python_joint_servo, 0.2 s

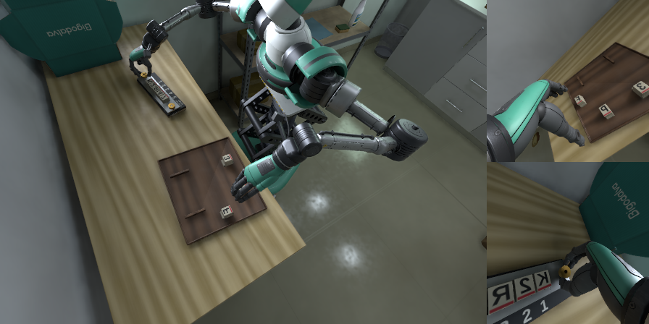R joints 69 62 -58 108 42 -82 70, 578 -305 50, -1 1 -100, 89 -46 -1, 27, tips 14 26 124, 23 68 125, 6 68 125, -9 40 58, -22 41 54. L joints 108 118 -79 133 89 -67 17, 383 416 176, 0 -1 -100, -100 1 0, 96, tips 15 12 123, 21 -106 124, 4 -106 125, -13 -107 122, -28 -104 102. Torso joints 169. Base. Camera 573 638 786, -27 -42 -86, -91 40 9
right.servo_j([1.198, 1.076, -1.014, 1.888, 0.725, -1.437, 1.215])
right.gripper.move(0.027)
right.move_thumb(0.014, 0.026, 0.124)
right.move_index(0.023, 0.068, 0.125)
right.move_middle(0.006, 0.068, 0.125)
right.move_ring(-0.009, 0.040, 0.058)
right.move_little(-0.022, 0.041, 0.054)
left.servo_j([1.879, 2.053, -1.381, 2.319, 1.553, -1.166, 0.290])
left.gripper.move(0.096)
left.move_thumb(0.015, 0.012, 0.123)
left.move_index(0.021, -0.106, 0.124)
left.move_middle(0.004, -0.106, 0.125)
left.move_ring(-0.013, -0.107, 0.122)
left.move_little(-0.028, -0.104, 0.102)
torso.move(0.169)
base.move(0.000, 0.000, 0.000)

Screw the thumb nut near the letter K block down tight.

right.servo_j([1.157, 1.198, -0.978, 1.876, 0.967, -1.098, 0.705])
right.gripper.move(0.028)
right.move_ring(-0.010, 0.040, 0.060)
right.move_little(-0.021, 0.040, 0.057)
left.servo_j([1.879, 2.051, -1.382, 2.318, 1.552, -1.165, 0.290])
